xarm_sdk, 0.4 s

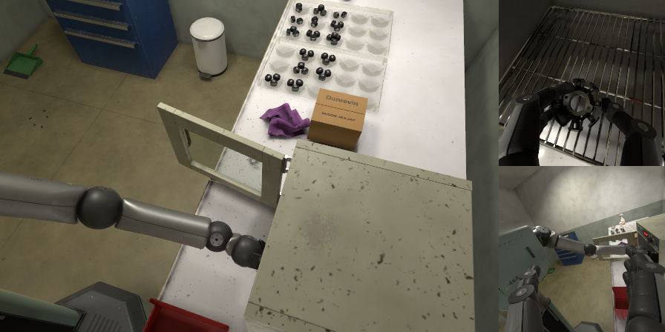R 450 -105 602, -29 95 -7, 93 26 -27, 126, tips 0 -75 145, 23 74 147, 0 74 147, -23 74 147. L 794 447 115, 62 23 -75, 23 -97 -10, 71, tips 0 38 145, 23 -20 144, 0 -51 147, -23 -45 146. Camera 745 177 1084, -18 49 -86, 95 31 -2
right.set_servo_cartesian([450.4, -105.0, 602.1, -104.4, -73.6, 30.6])
right.set_gripper_position(850)
right.move_thumb(0.0, -75.3, 145.1)
right.move_index(23.0, 73.6, 146.7)
right.move_middle(0.0, 73.6, 146.7)
right.move_ring(-23.0, 73.6, 146.7)
left.set_servo_cartesian([794.0, 446.8, 114.7, -172.3, -40.7, 8.4])
left.set_gripper_position(480)
left.move_thumb(0.0, 38.4, 144.8)
left.move_index(23.0, -20.5, 143.6)
left.move_middle(0.0, -50.5, 146.9)
left.move_ring(-23.0, -45.3, 146.5)

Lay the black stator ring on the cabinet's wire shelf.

right.set_servo_cartesian([450.1, -105.5, 602.3, -104.4, -73.7, 30.7])
left.set_servo_cartesian([797.0, 447.0, 109.9, -172.2, -40.7, 8.4])
left.set_gripper_position(491)
left.move_thumb(0.0, 39.4, 144.8)
left.move_index(23.0, -21.5, 143.6)
left.move_middle(0.0, -51.6, 146.9)
left.move_ring(-23.0, -46.7, 146.4)
